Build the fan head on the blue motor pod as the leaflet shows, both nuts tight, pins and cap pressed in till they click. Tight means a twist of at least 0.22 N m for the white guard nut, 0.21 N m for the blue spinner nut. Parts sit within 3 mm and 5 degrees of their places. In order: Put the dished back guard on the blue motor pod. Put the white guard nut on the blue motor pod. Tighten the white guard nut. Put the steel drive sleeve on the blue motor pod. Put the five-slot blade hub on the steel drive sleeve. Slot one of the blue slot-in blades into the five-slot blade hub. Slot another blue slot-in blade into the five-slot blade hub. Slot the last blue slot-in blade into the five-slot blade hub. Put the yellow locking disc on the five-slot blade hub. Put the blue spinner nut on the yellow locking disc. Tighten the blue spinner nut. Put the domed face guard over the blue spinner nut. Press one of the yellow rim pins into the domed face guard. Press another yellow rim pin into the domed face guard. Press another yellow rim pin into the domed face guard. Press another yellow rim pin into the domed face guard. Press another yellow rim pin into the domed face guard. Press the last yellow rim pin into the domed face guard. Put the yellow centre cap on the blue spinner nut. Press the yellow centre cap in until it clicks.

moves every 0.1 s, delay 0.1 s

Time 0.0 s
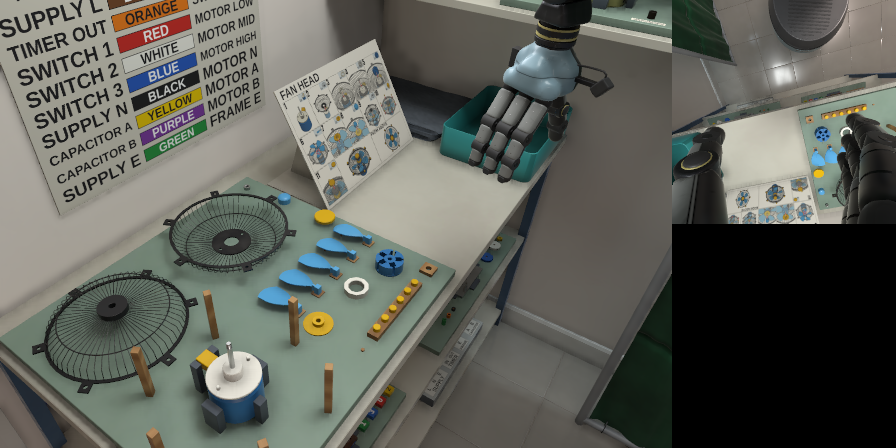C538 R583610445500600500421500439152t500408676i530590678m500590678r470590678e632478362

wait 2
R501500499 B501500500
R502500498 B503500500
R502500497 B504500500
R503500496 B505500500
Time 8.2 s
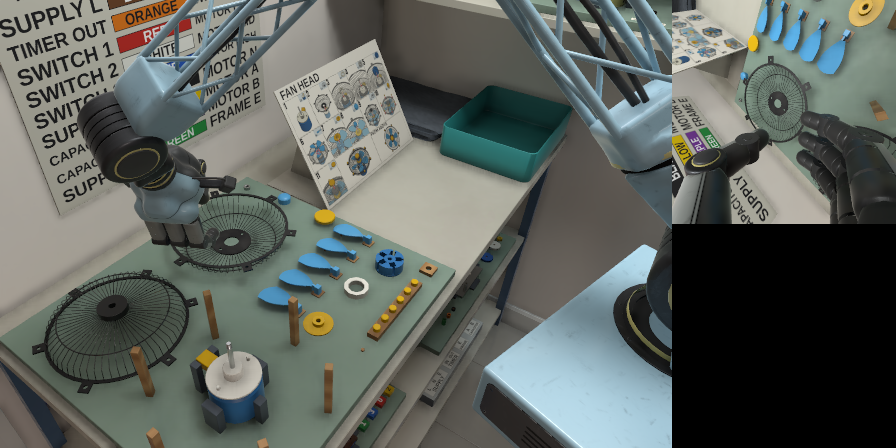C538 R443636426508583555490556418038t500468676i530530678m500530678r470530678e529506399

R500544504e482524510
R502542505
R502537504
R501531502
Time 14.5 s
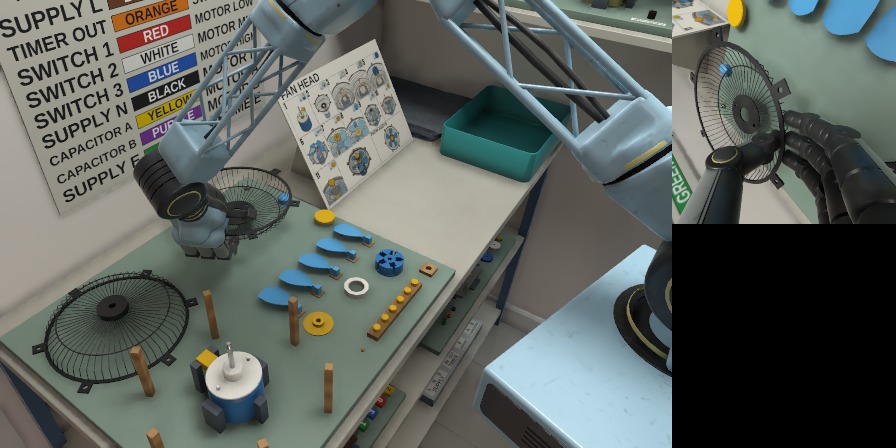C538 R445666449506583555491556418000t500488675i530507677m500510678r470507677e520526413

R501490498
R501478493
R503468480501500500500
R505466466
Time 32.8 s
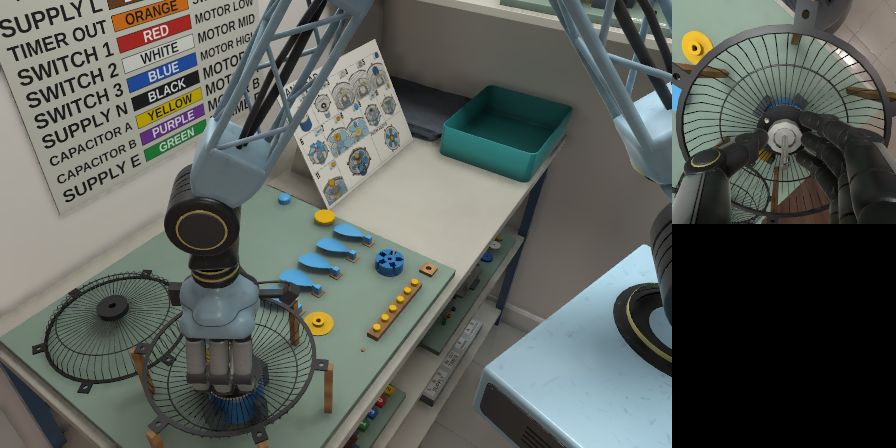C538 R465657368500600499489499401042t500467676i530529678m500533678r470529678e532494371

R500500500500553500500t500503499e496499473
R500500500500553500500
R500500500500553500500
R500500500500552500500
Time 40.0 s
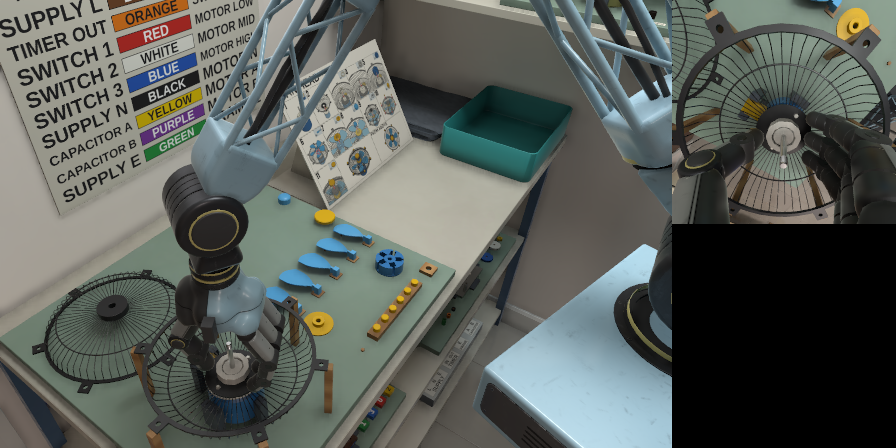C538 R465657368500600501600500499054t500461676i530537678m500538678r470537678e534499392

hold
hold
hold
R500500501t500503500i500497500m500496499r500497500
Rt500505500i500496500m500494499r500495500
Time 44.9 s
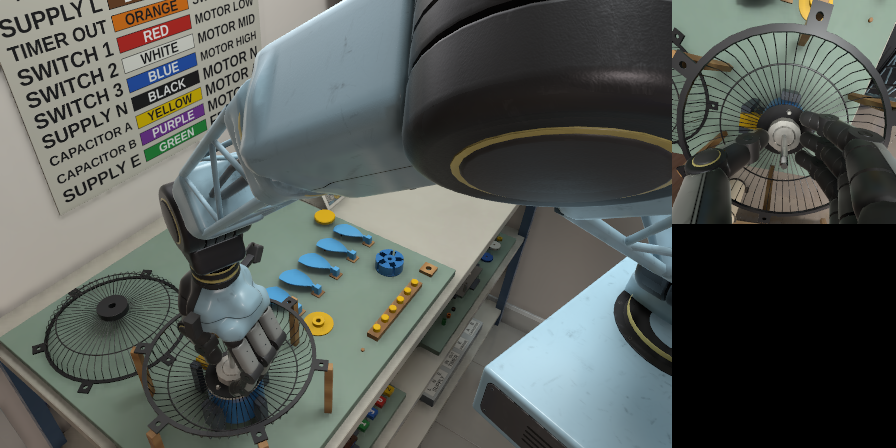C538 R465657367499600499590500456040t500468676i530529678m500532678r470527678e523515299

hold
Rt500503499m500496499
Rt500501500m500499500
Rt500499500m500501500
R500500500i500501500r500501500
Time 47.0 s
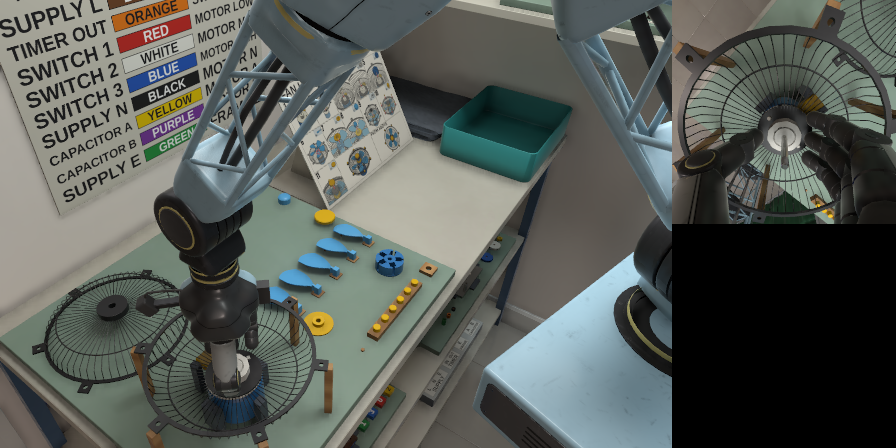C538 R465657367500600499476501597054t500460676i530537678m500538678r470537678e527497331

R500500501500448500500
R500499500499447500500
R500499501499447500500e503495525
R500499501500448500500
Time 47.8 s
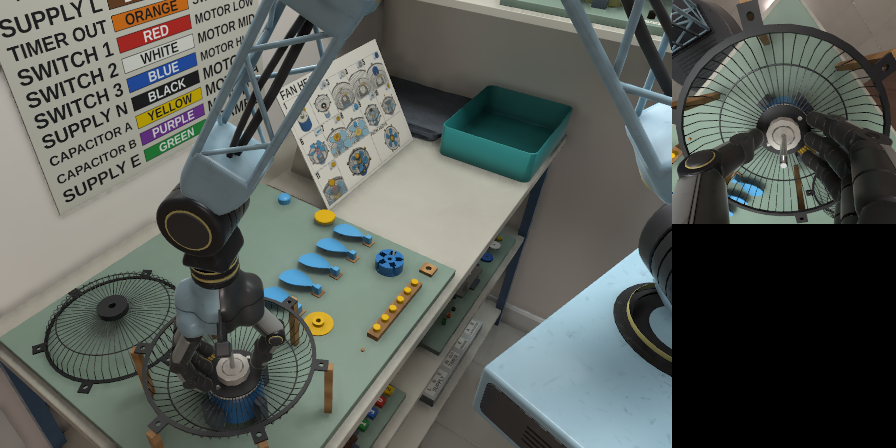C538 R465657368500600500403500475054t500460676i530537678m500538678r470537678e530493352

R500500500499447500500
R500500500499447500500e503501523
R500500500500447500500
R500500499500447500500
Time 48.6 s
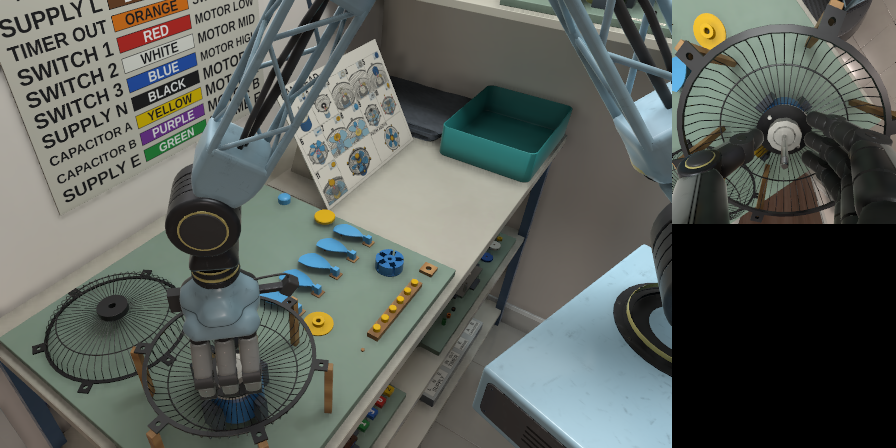C538 R465657368500600500526500404054t500460676i530538678m500538678r470537678e532494373

R500500501500448500500e503505524
R500499500500448500500
R500500499500447500500
R500500500499450500500e503507525
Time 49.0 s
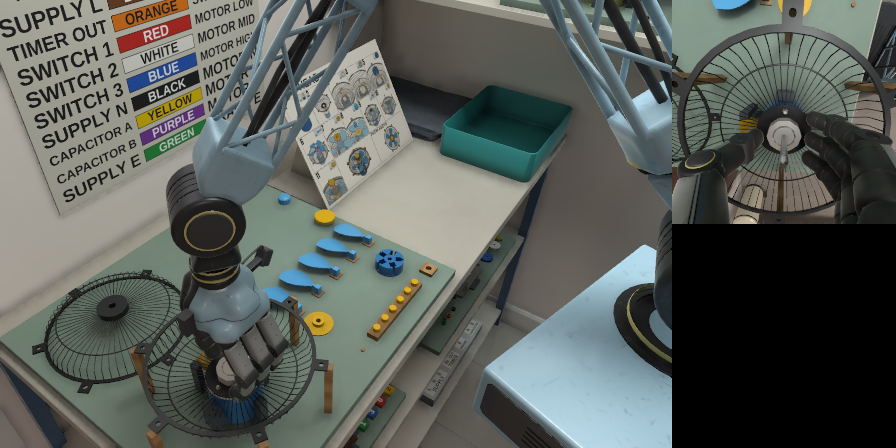C538 R465656368500600501587500451054t500460676i530538678m500538678r470537678e533496384

R500500501499458500500
R500500500500469500500
R500500500500484500500
hold
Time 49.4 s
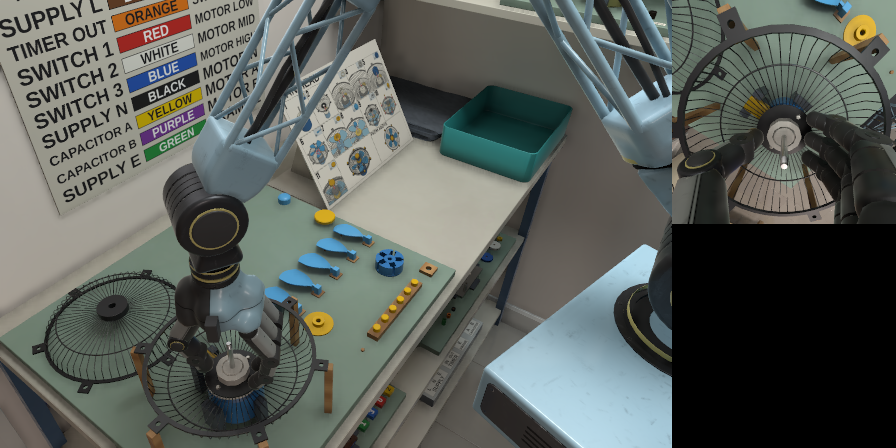C538 R465657368500600500600500505054t500460676i530538678m500538678r470537678e534499393

R501500500500500500500
R501500500
Rt500503500i500498500m500497500r500498501
R500500500t500506500i500494500m500493500r500495501
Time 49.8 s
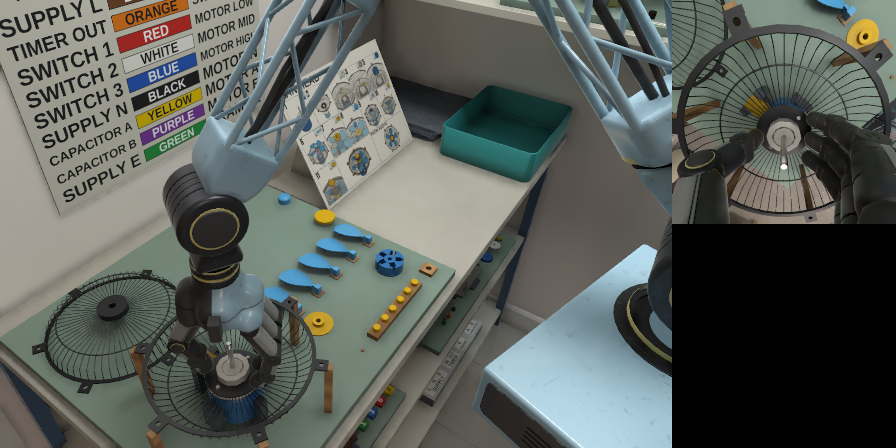C538 R465657368500600500600500506054t500460676i530537678m500538678r470537678e534499394

R501501500t500505500i500491500m500494500r500492500
Rt500505500i500495500m500494500r500494500
Rt500505500i500495500m500494500r500494500
Rt500505499i500499500m500497499r500498499
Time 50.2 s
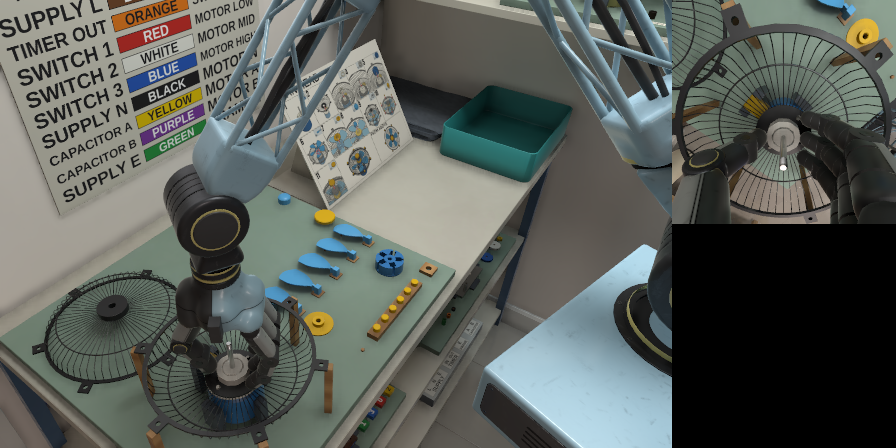C538 R465657368500600500600500506043t500465676i530530678m500532679r470530678e534499394

R500500500500504500500t500513496i500495499m500493498r500495498
R500500500500516500500t500520493i500492497m500489496r500492497
R500500499500529500500m500489497
R501501499500542500500t500513496i500495499m500488497r500496499
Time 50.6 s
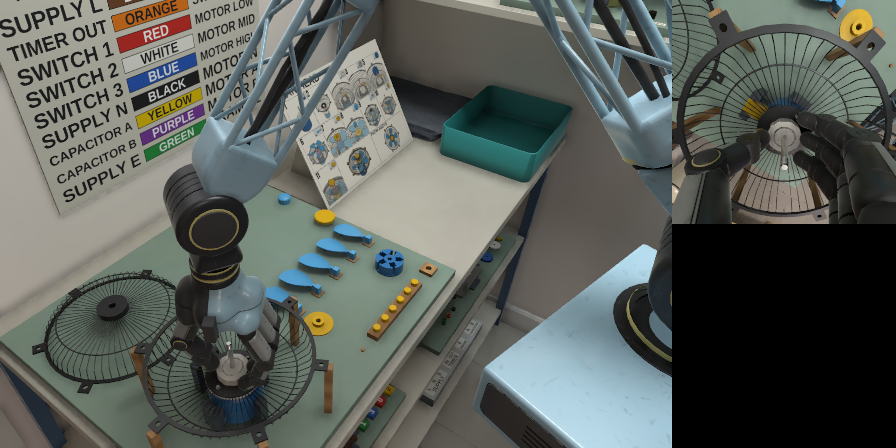C538 R465657368500600500600500490036t500472674i530524676m500531678r470523676e534499392

R502502500500550500500t500506500i500499501m500491499r500499501
R501502500500553499500t500502501
R500503500500554499500t500503500e494495472
R500503501500554499500t500501501i500501501m500494499r500501501
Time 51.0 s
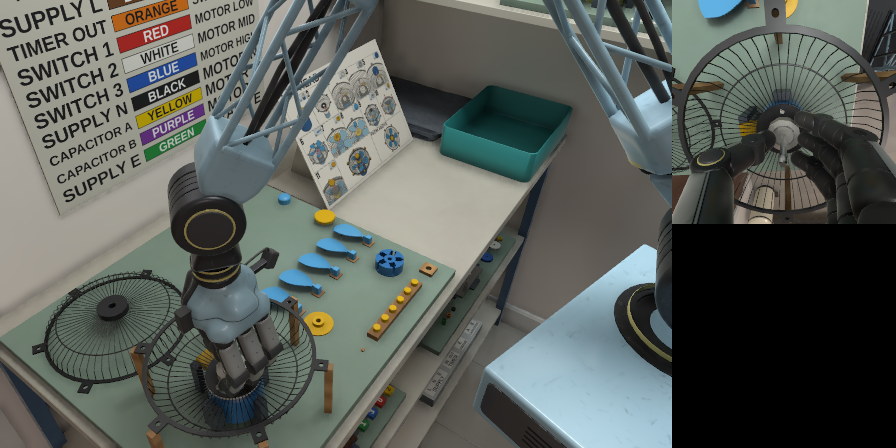C538 R465656368500600500568500427028t500478673i530522676m500528678r470521676e533496383

R501503500500554500500t500498501i500503501m500496499r500503501
R501503501500554500500t500496502i500503501r500503501
R501504501500554500500t500495502i500503501m500497500r500503501
R500504501500554499500t500494502m500498500
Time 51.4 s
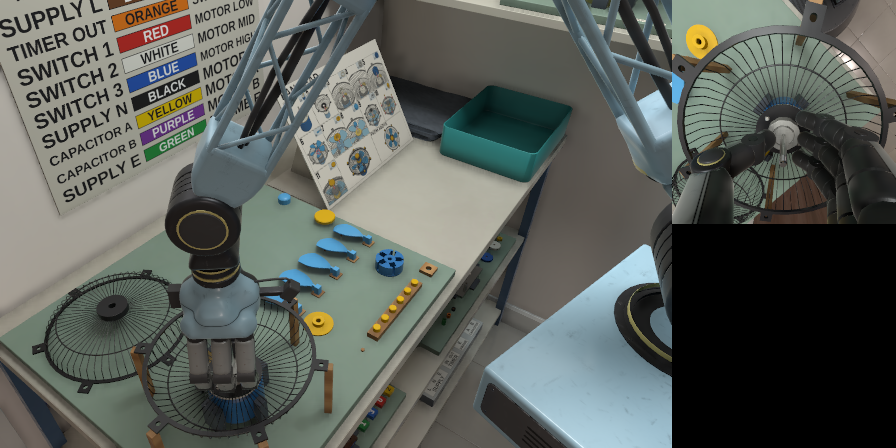C538 R465656368500600500495500400028t500477673i530524677m500528678r470524678e532493372

R501503501500553499500i500502500r500502500e494500474
R501503501500553500500t500494502m500499500r500502500
R501504501500554500500t500494502
R502504501500554500500t500494502i500501500
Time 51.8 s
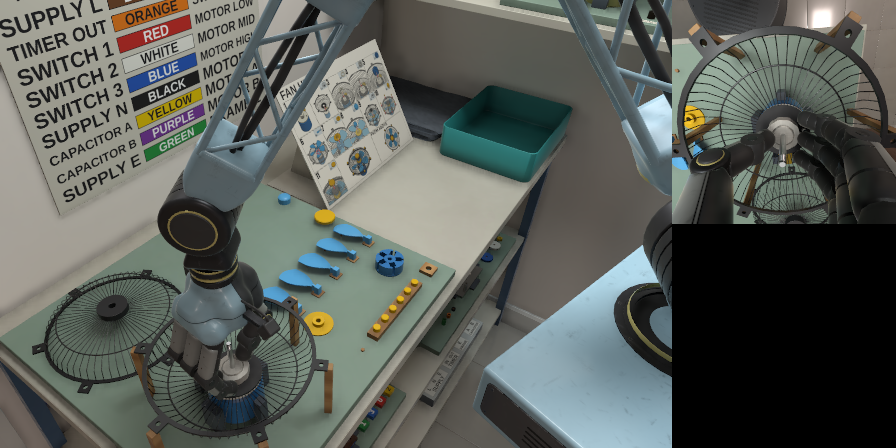C538 R465656367500600500426500433029t500476674i530526678m500528678r470526678e531493361

R502504501500554500500
R502503500500554500500
R502503501500554500500t500493502e495504473
R502504500500554500500t500494502
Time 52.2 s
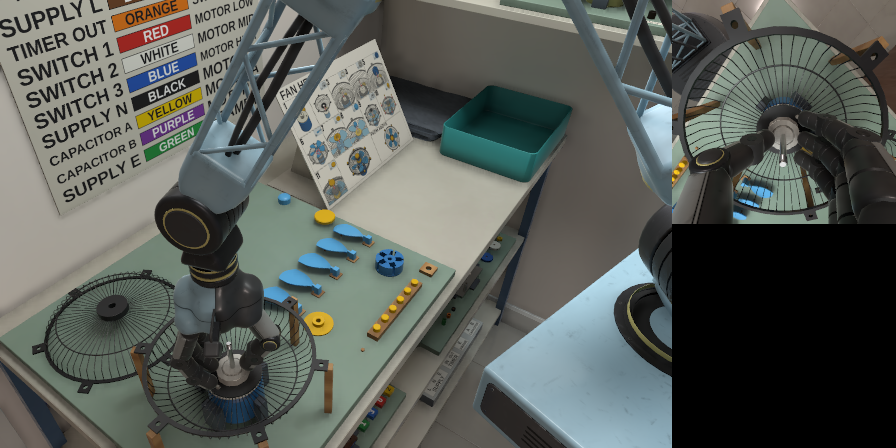C538 R465656367500600499400500506030t500475674i530527678m500529678r470526678e530493351

R502504499500554500500
R502504500500553500500t500496502
R501503500500553500500t500497501m500498499
R501503499501554500500
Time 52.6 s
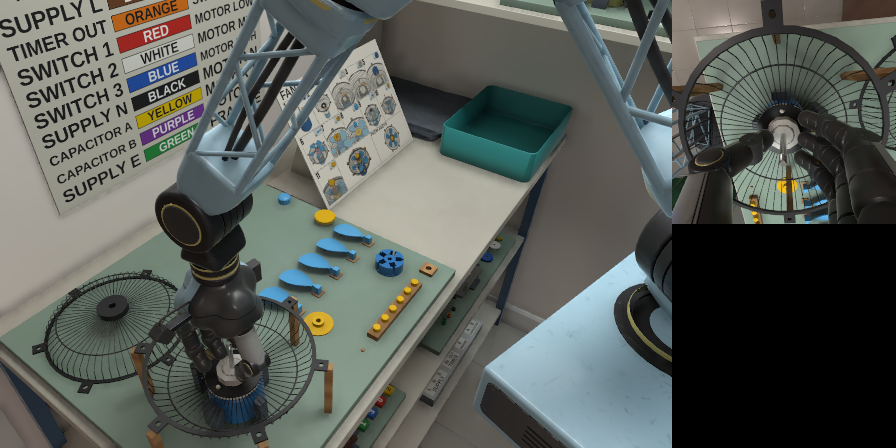C538 R465656368500600499434501575031t500474674i530527678m500529678r470526678e528495341

R501504499501554500500t500498501i500499500m500497499r500499500e495510468
R501503499501552500500t500499501i500498500r500498500e495511468
R500503499501551500500m500497500
R500503499501551500500t500499501
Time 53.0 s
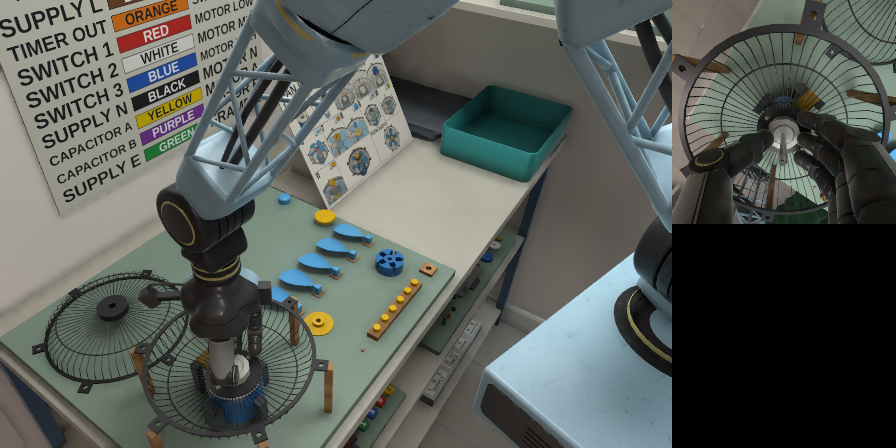C538 R465656367500600499505501600030t500474674i530526678m500528678r470525678e527498329

R500503500500551500500t500498501
R500503500500550500500
R500503500501550500500t500497501i500501500m500498500r500501500e494516470
R499503500501549499500
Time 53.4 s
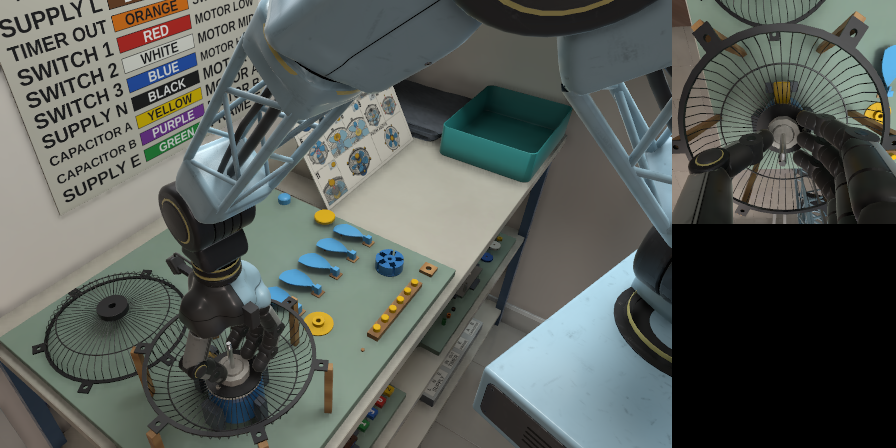C538 R465656367499600498571502570030t500474674i530525678m500527678r470525678e526502319

R499503499500549499500t500497501
R500503501500548500500
R500502500501547500500e496519473
R500502499501545500500
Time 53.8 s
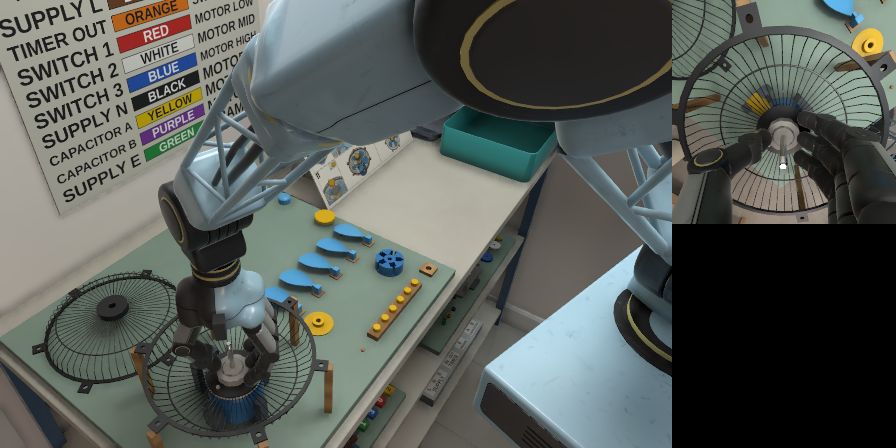C538 R465657368499600499600501506033t500472675i530526678m500528678r470525678e524508308

R500503499500539500500t500501500
R500502501500530500500
R500502500500516500500r500499500
hold
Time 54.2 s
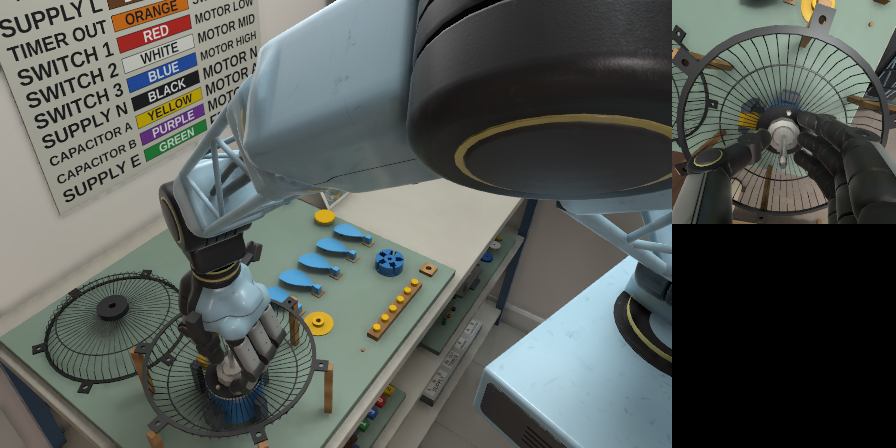C538 R465657367500600499590500457033t500471675i530526678m500528678r470525678e523514300

R500502500
hold
Rt500500501r500501500
R500501500t500496500i500504500m500502499r500505500
R500500500t500491500i500509500m500507499r500510500
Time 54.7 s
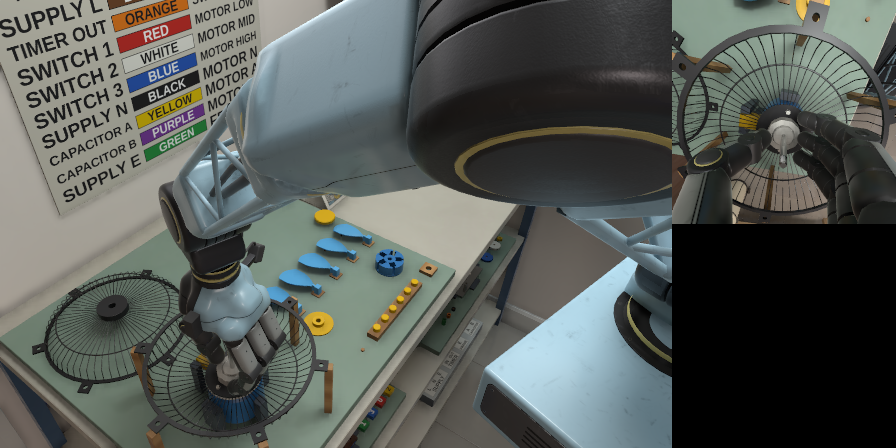C538 R465657367500600499590500455034t500471675i530526678m500528678r470525678e523515299

Rt500489500i500511500m500509500r500511500
Rr500508500
hold
R500500501500496500500r500502500
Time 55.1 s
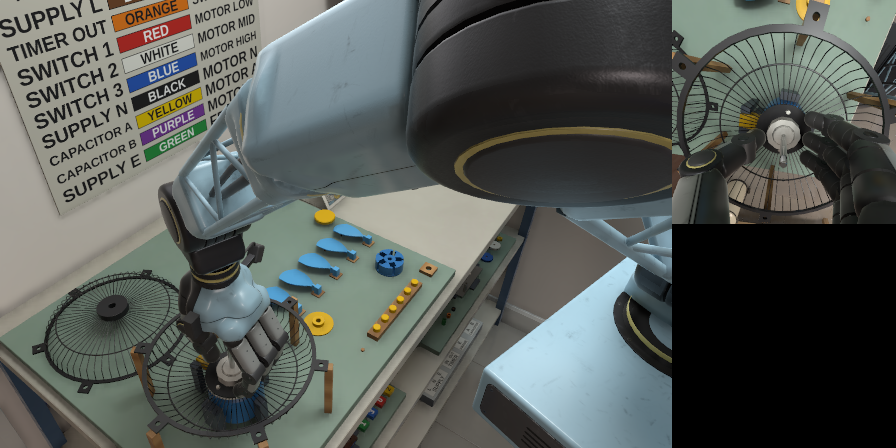C538 R465657367500600499590500455051t500462675i530536678m500536678r470536678e523515299

R500500500500487500500e500498504
R500500500500477500500
R501500500500468500500
R501500501500463500500
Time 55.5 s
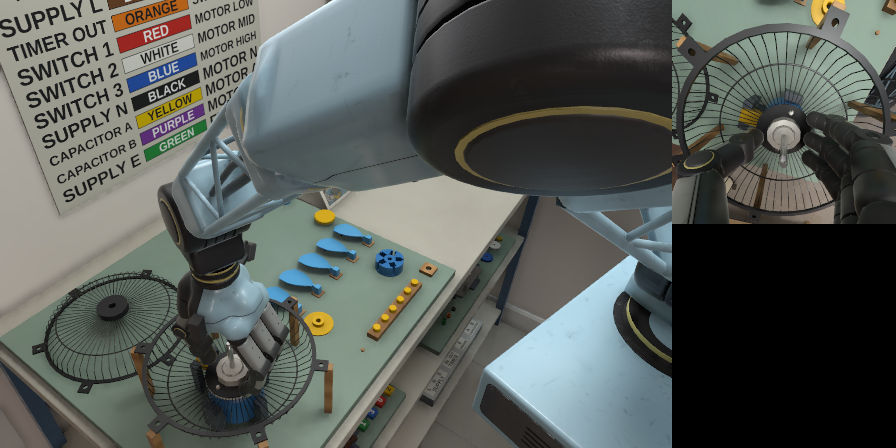C538 R465657367500600499598500478054t500460675i530537678m500537678r470537678e524512303

R500500501500461500500e502487518
R500500500500463500500
R500500499500468500500
R501500500500477500500
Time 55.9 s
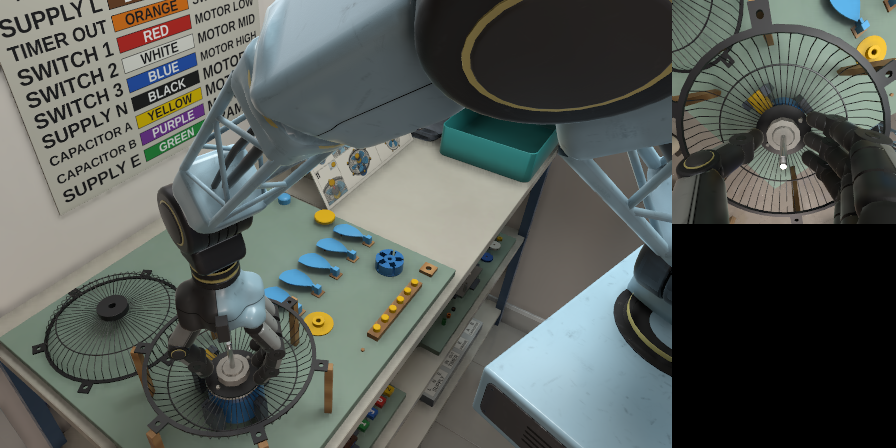C538 R465657367500600499596501528054t500460675i530538678m500537678r470537678e524508309

R501501500500489500500
R500502500
R500503500
hold
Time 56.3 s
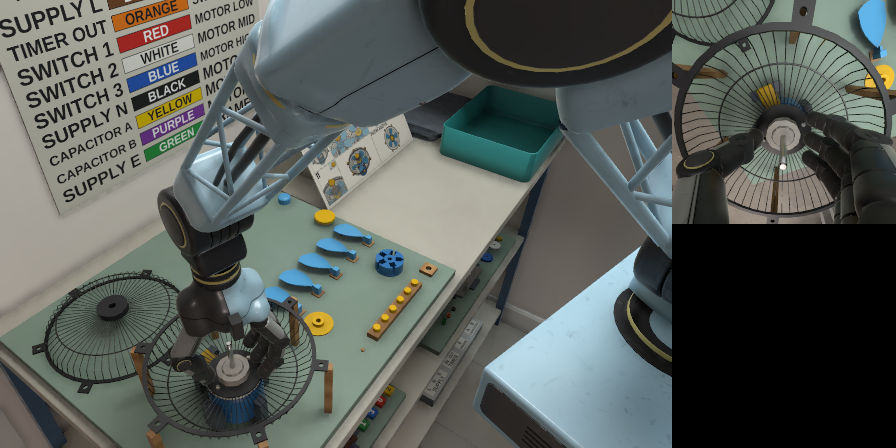C538 R465657367500600500588501547054t500460675i530538678m500537678r470537678e525506312

R500501500
hold
hold
hold
R500501500t500502500i500498500m500497500r500497500
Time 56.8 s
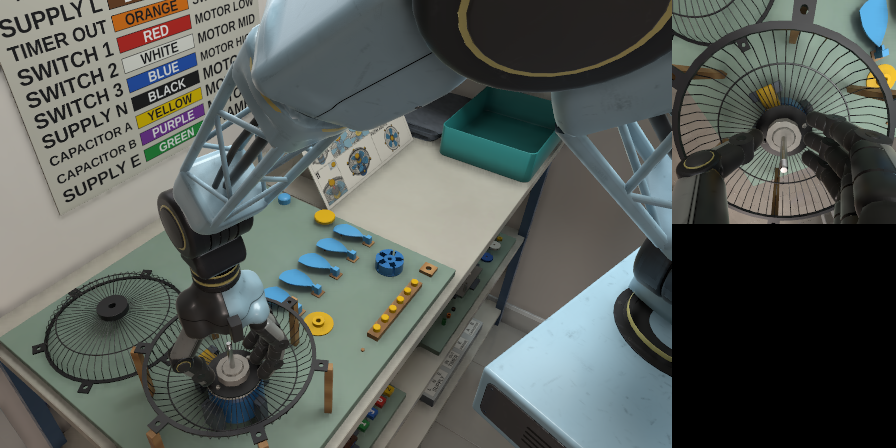C538 R465658367500600500588501547054t500460675i530538678m500537678r470537678e524506312

R500502500t500504500i500496500m500495500r500495500
R500502501i500496500m500495500r500495500
Rt500504500i500496500m500495500r500495500
Rt500504500i500496500m500495500r500495500
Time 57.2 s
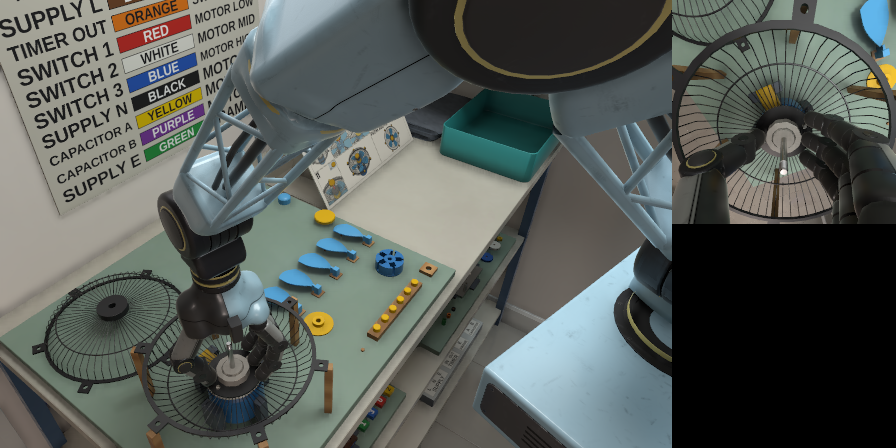C538 R465659367500600499588500547046t500463675i530534678m500533678r470533678e524507312

Rt500500501i500496500m500499500r500495500
Rt500499500i500496500r500495500
Ri500496500r500495500
Ri500496500r500495500
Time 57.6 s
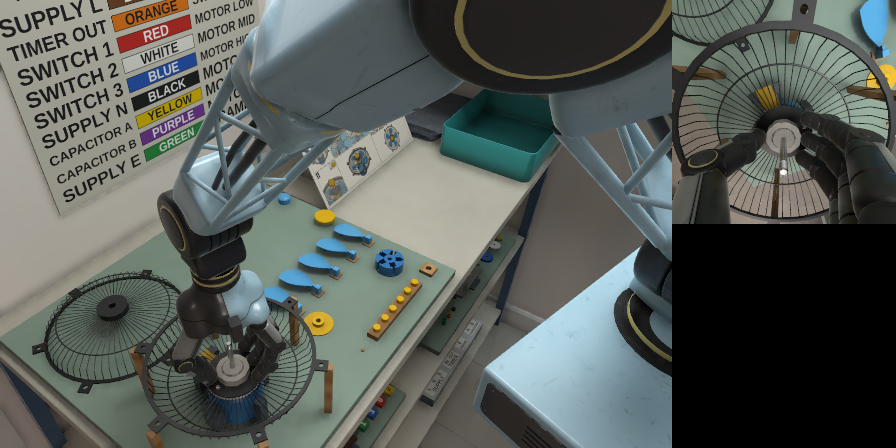C538 R465658367500600500588500547046t500464676i530529678m500533678r470527678e524507312

Ri500496500r500495500
Ri500496500r500495500
Ri500496500r500495500
Ri500496500r500495500
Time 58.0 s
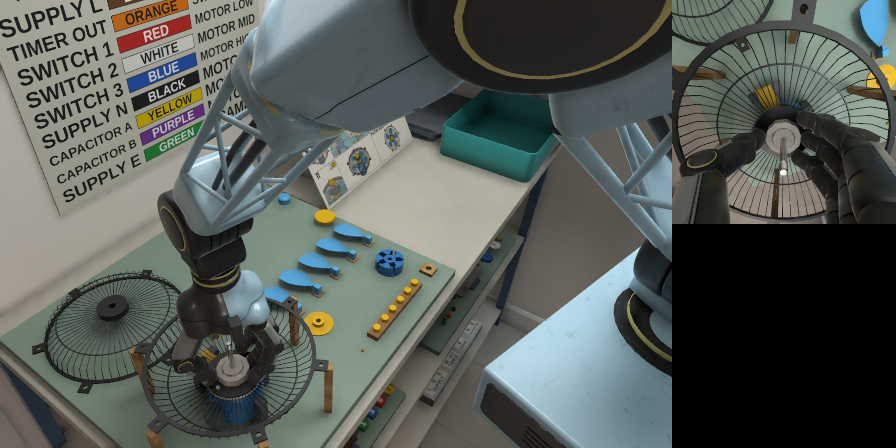C538 R465659367500600500588500547046t500463676i530525678m500533678r470521678e524507312

Ri500496500r500495500
Ri500496500r500495500
Ri500496500r500495500
Ri500496500r500495500
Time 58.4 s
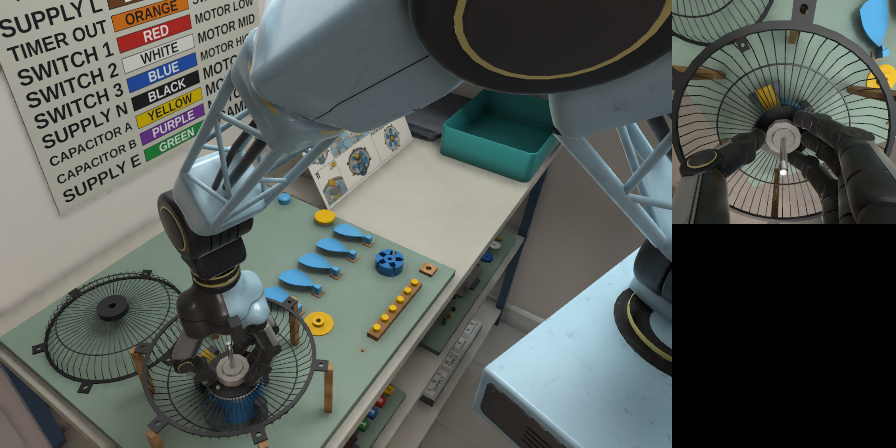C538 R465659367500600500588500547046t500463676i530520678m500533678r470515678e524507312

R500501500500501500500i500496500r500495500
R500501500500504500500i500496500r500495500
R500501500500509500500i500496500r500495500
R500501500500514501500i500496500r500500499e499505492
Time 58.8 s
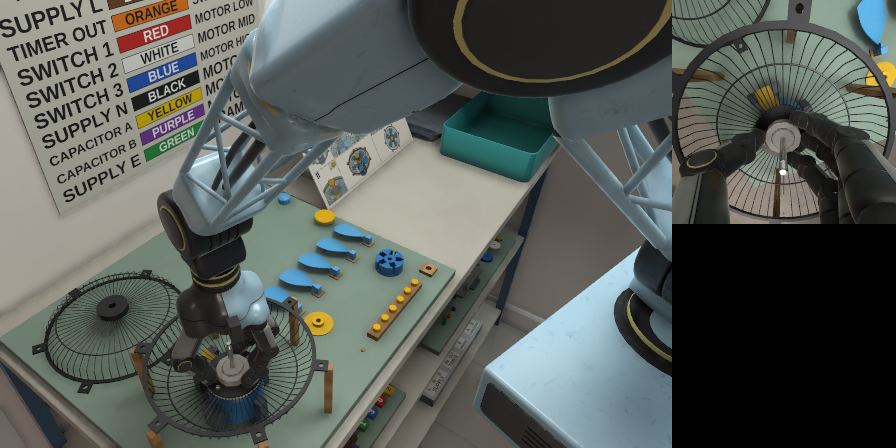C538 R465658367500600499590500543046t500463676i530515678m500533678r470511678e524507312

R500501500500516501500i500496500r500501500
R500501499500517500500i500496500
R500501500500518500500i500496500
R499501500500517500500i500496500m500501500
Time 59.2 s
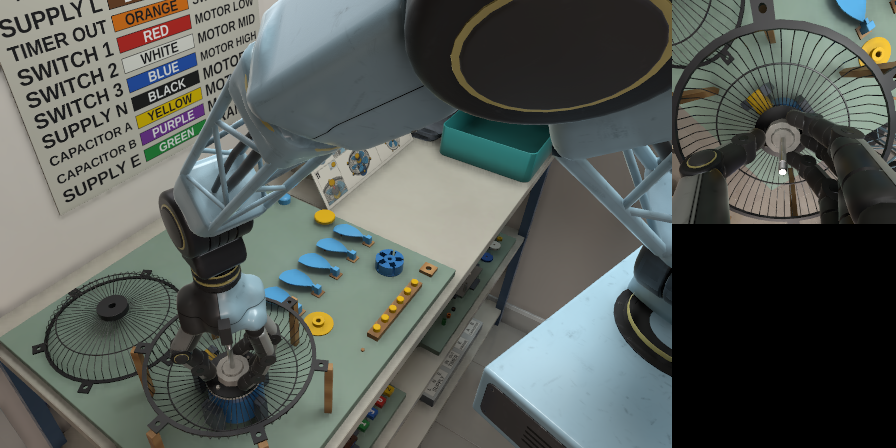C538 R465659367500600499598500521046t500463676i530511678m500532678r470513678e523509309

R499501500500515500500t500507499i500498499m500496499r500495498
R500501500500512500500t500515496i500496497m500492498r500490496
R500501500500509501500t500521494i500492496m500488497r500487495
R500500500500506501500m500487497r500490496
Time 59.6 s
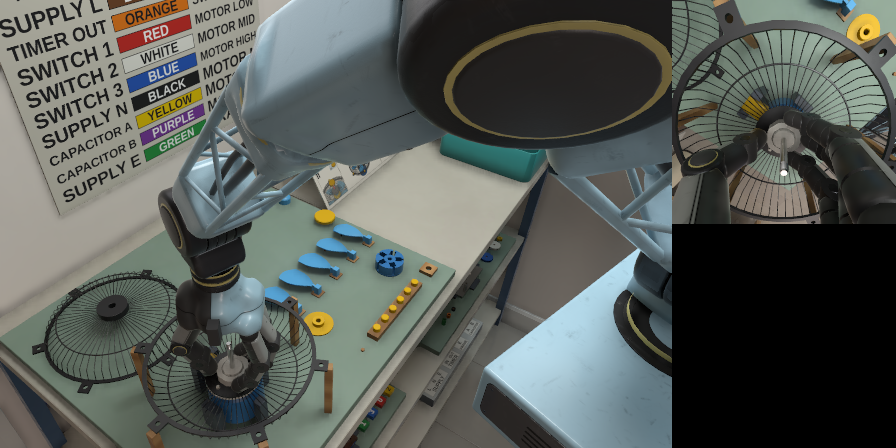C538 R465659367500600499600500502043t500466675i530507677m500532678r470510677e523511306

R501500500501504500500t500520494i500492497m500486497
hold
R500500500500501500500m500486497
Ri500494498
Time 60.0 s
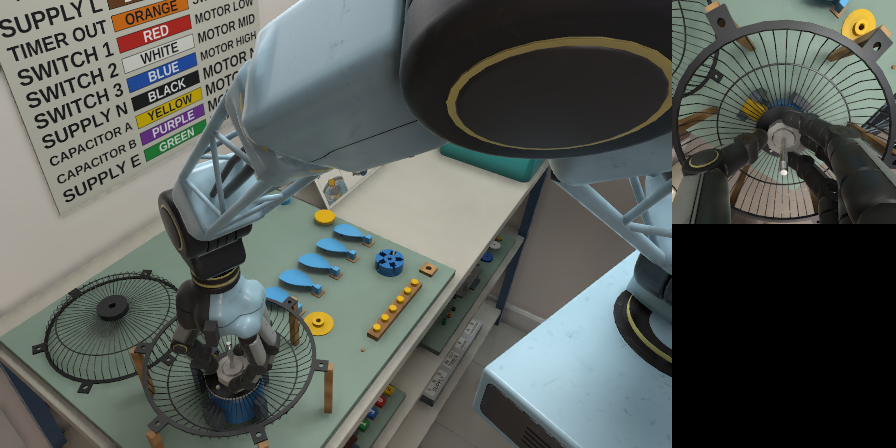C538 R465659367500600499600500497042t500467675i530505676m500532678r470509677e523511305

hold
Rt500515496i500496498m500489498r500494498
R501500500t500505499i500498499m500496499r500498499
Rt500499500i500500499m500501500r500501500
R501499500i500501500
Rt500499500m500501500r500501500
R500498500i500502500m500501500r500501500
R500497500t500498500i500504500m500503500r500504500
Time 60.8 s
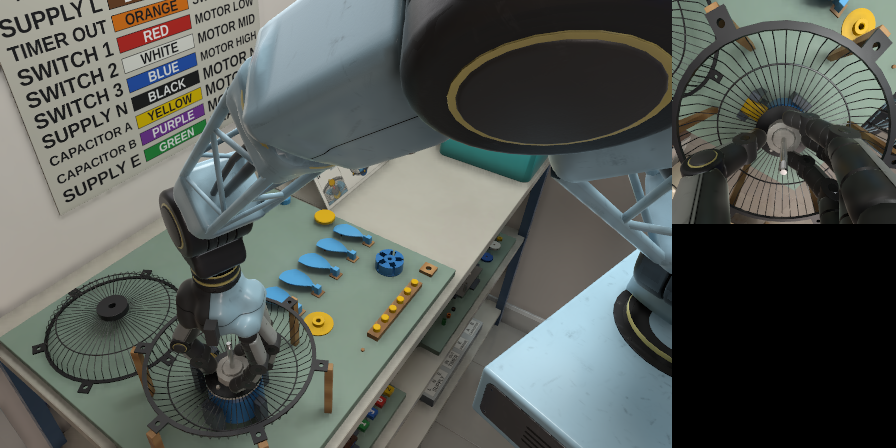C538 R465658367500600499600500497046t500465675i530506676m500533678r470510677e523511305

R500496500t500493500i500512500m500506500r500511500
R500496500t500490500i500514500m500509500r500514499
Rt500491500i500523501r500521500
R501499500t500495501i500519502m500504500r500517501
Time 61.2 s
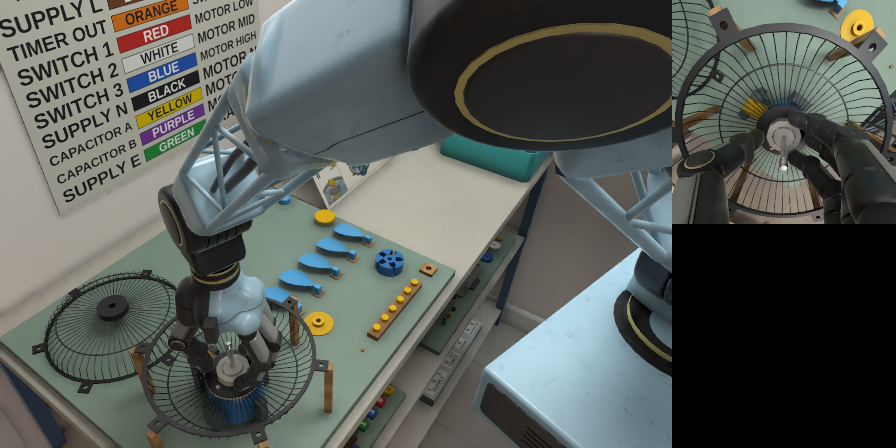C538 R465657367500600499600500497059t500458675i530519676m500541678r470522677e524510305

Rt500499500i500516501m500501500r500512501
Rt500501500m500499500
Rt500502500i500504500m500498500
Rt500503500m500497500
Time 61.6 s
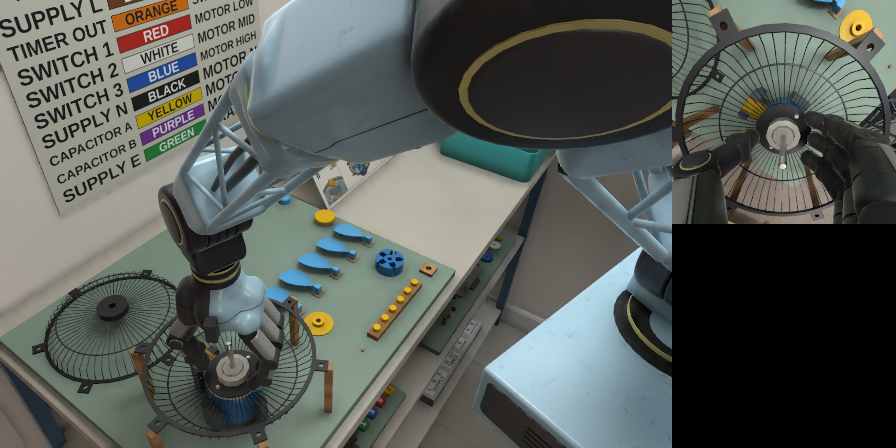C538 R465657367500600499600500497064t500455676i530536678m500542678r470536678e524510305

Rt500503500m500497500
R500499500500499500500t500503500m500497500
R500499500500492500500t500503500e500500501
R500500500500484500500m500498500
R500500500500476500500
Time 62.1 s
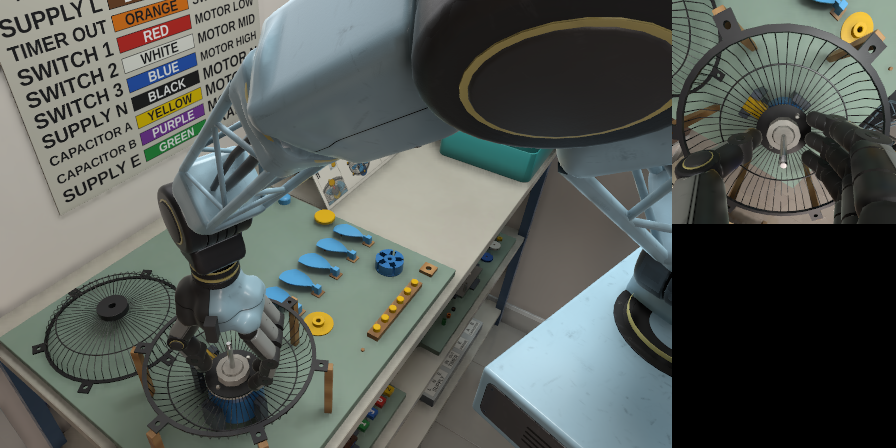C538 R465657367500600499600500501057t500458676i530537678m500539678r470537678e524510305

R500500501500472500500
R500499501500474500500
R500500500500480500500
R500501500500489500500
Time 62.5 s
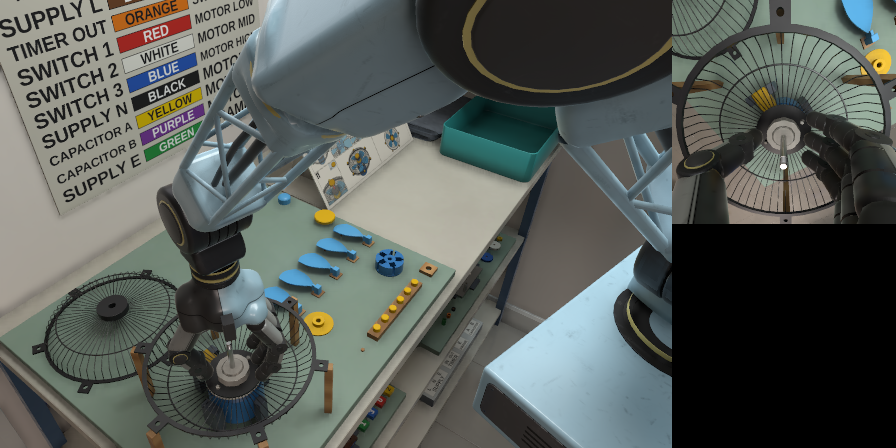C538 R465657367500600499593500538055t500460676i530537678m500538678r470537678e525507310

R501501500500496500500
R501502500
R500503500
R500502500
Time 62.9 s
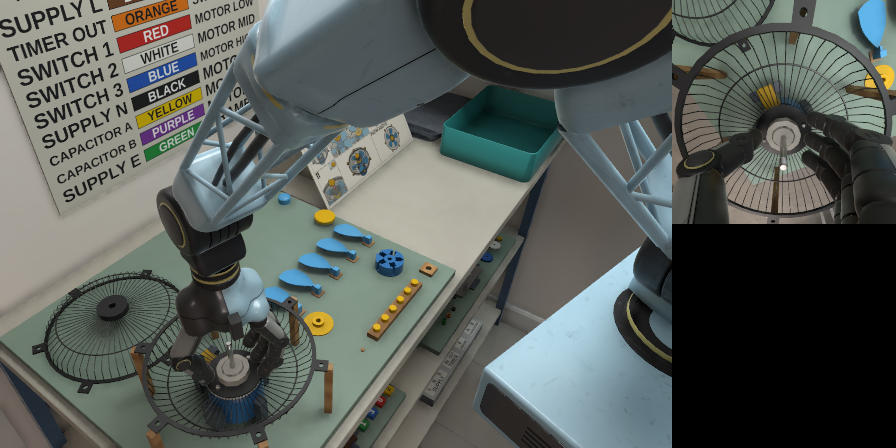C538 R465657367500600499588500547055t500460676i530537678m500538678r470537678e525506312

hold
hold
hold
R500501500t500502500i500499500m500498500r500499500
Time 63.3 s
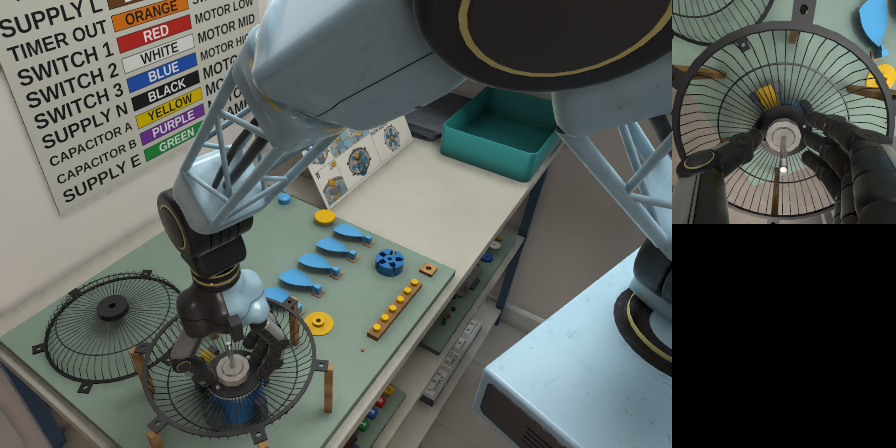C538 R465658367500600499588500547055t500460676i530537678m500538678r470537678e524506312

R500503500t500505500i500495500m500495500r500495500
Rm500495500
Rt500505500i500495500m500495500r500495500
Rt500499500i500496500m500499500r500496500
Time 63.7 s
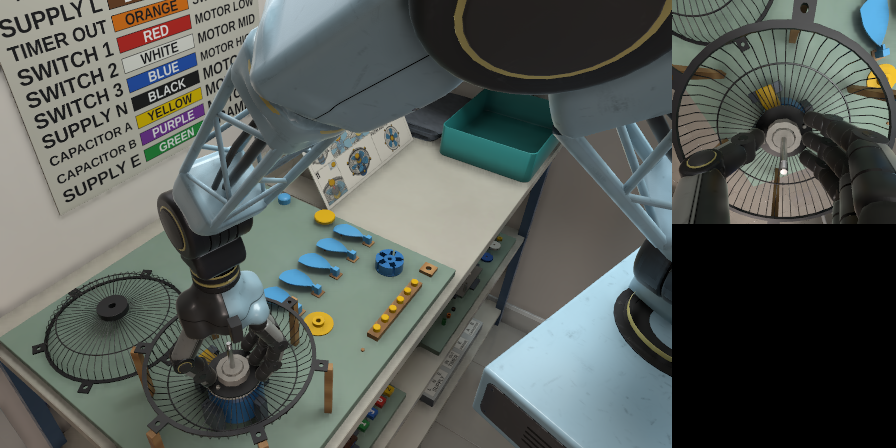C538 R465659367500600499588500547050t500462676i530533678m500535678r470533678e524507312

Ri500496500r500496500
Ri500496500r500496500
Ri500496501r500496501
Ri500496500r500496500
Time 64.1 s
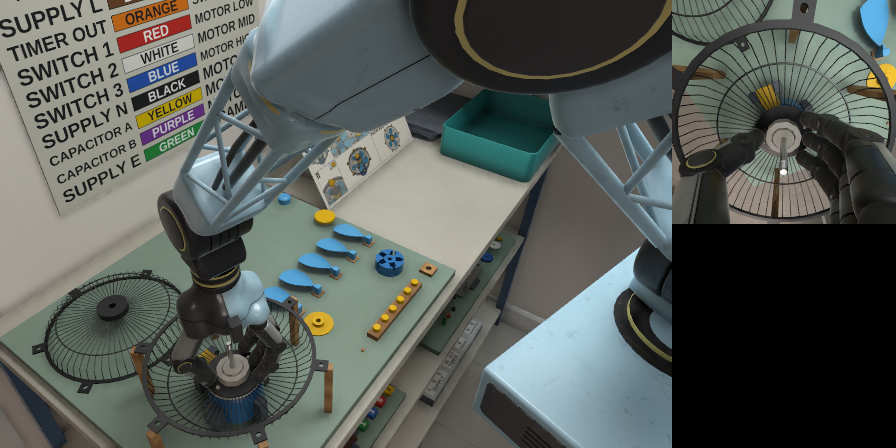C538 R465659367500600499588500547050t500462676i530529678m500535678r470528678e524507312

Ri500495500r500495500
Rt500501500i500494500r500495500
Ri500495500r500495500
Ri500495500r500495500
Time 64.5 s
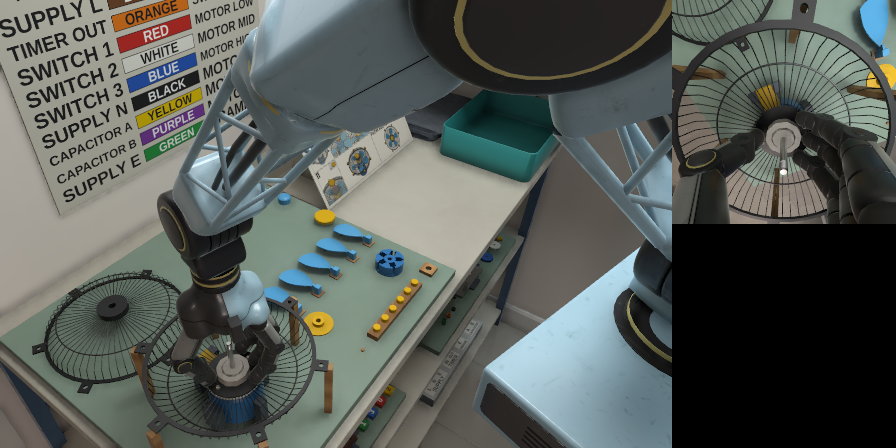C538 R465659367500600499588500547050t500462676i530523678m500535678r470523678e524507312

Ri500495500r500495500
Ri500495500r500495500
Ri500495500r500495500
Ri500495500r500495500
